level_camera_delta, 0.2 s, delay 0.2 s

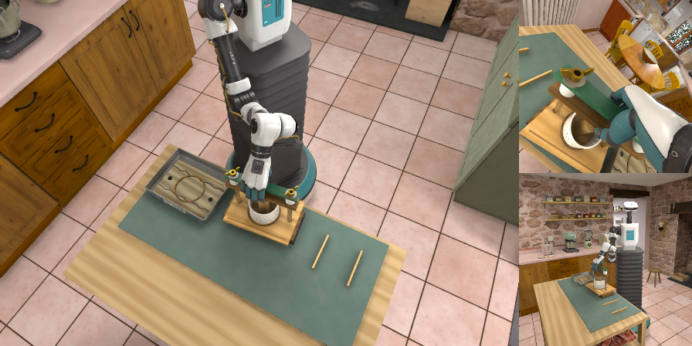R -39 970 529, 1 100 0, -29 0 -96, 34, tips 14 21 124, 21 70 125, 4 69 126, -12 67 122, -28 65 109. Base. Camera 1167, -4 85 53, 100 5 0

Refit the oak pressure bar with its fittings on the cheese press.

R500515500500500500485t502544481i500474491m501486495r500493498l500500500 B500500500
